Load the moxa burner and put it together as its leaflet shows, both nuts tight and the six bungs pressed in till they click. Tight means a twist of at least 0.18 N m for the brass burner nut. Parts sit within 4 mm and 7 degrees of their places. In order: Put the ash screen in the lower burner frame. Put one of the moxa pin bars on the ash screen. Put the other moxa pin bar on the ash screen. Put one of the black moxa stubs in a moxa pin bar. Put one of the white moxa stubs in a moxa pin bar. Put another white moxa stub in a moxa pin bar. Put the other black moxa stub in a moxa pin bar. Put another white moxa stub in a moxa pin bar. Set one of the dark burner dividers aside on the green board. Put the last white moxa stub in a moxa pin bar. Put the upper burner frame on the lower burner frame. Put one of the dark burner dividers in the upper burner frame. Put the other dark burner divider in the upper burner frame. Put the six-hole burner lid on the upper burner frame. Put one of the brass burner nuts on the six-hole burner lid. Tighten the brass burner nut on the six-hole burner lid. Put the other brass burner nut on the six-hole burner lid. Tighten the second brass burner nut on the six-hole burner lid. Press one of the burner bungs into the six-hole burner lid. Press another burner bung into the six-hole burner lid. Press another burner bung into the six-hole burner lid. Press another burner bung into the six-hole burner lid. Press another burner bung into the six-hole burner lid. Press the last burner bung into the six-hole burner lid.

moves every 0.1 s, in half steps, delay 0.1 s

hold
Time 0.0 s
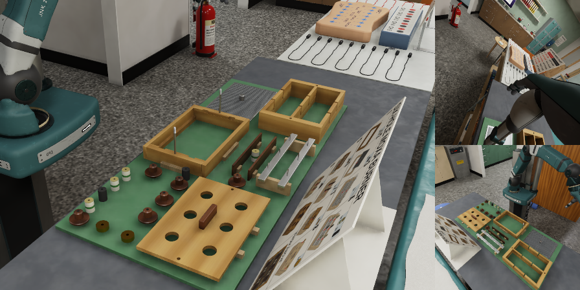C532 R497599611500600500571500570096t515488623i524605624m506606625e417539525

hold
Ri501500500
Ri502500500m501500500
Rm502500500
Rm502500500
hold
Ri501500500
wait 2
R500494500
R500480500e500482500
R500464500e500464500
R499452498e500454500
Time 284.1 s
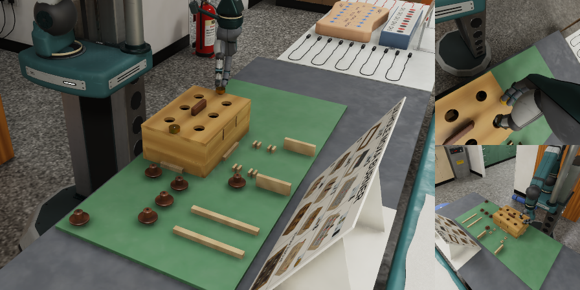C532 R506627535495580440507560580030t515525624i524570625m506570625e434529566

R504500501500382500500
R503500503501380502500
R503502503501390502500
R502516501500430500500
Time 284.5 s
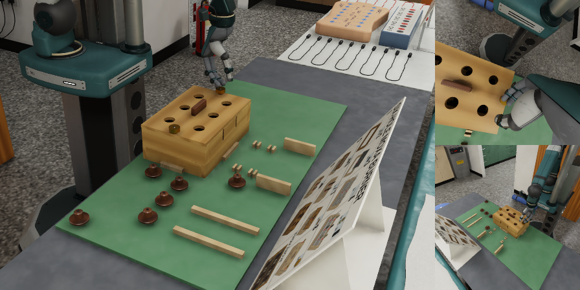C532 R508627536543580458443560556030t515525624i524570625m506570625e430526568

R500526500
R500520500500496500500
hold
Ri501505502m500506502
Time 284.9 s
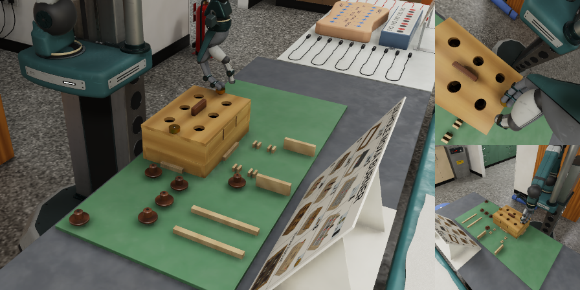C532 R508629537551580468432560543025t515525624i523565624m506565623e430526567

Ri501506502
R503510497500510500500i501507502m501508503
R501510498500550500500i501509502m501509503
R501510496499594498500i501510502m501510503
R499510496499616498500i501510502m501510504
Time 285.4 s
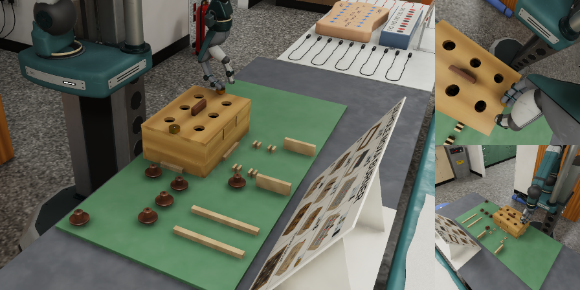C532 R508629537545580461439560552025t515525624i523565624m506565624e431527567

R497512497500622500500i501511502m501510504
R497512497500622500500i502511502m501511504
R495512497500622500500i502512502
R496512499500622500500i502513502m500512504
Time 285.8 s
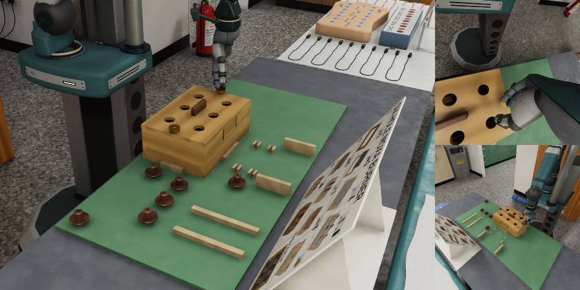C532 R506629536500580440501560580026t515525624i523566625m506566624e434529567

R496514499501622502500m500512504
R496514501501620502500i502514502m500513504
R494514502500620500500
R497514503500622500500i502514502m501514504
